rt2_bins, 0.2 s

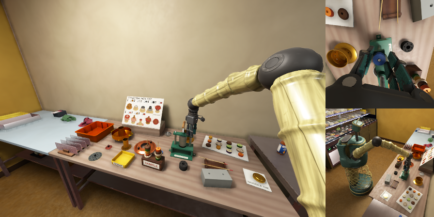R 853 -286 1005, 0 0 -100, -70 71 0, 39. Base. Camera 143 -8 1452, 94 -8 -32, -8 -100 0

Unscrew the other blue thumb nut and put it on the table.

0 128 128 128 129 128 110 210 128 128 128
